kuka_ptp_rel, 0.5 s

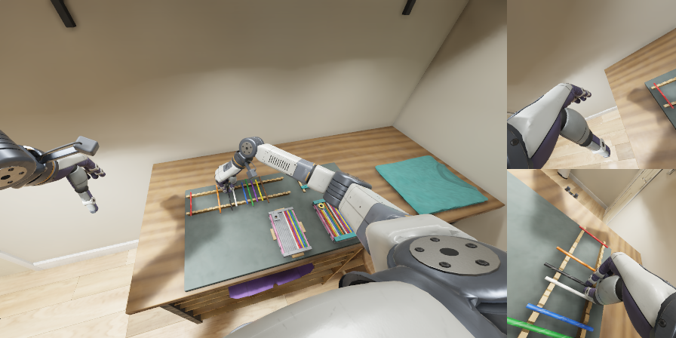R joints 47 33 -51 78 80 -67 -48, 587 -134 837, 0 0 -100, 25 97 0, 0, tips 15 37 125, 16 54 126, 6 44 72, -10 41 64, -21 40 58. L joints 89 55 -80 118 61 -82 64, 546 201 1069, 0 0 -100, -100 0 0, 96, tips 15 12 123, 21 -106 124, 4 -106 125, -13 -107 122, -28 -104 102. Torso joints 716. Base. Camera 123 -34 1429, 64 -30 -71, -42 -91 0

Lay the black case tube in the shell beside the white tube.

R: PTP_REL {A1 -2.47, A2 8.24, A3 1.67, A4 13.65, A5 -0.52, A6 -1.71, A7 6.80}
L: PTP_REL {A1 0.04, A2 -0.05, A3 0.01, A4 0.08, A5 -0.01, A6 -0.10, A7 0.09}
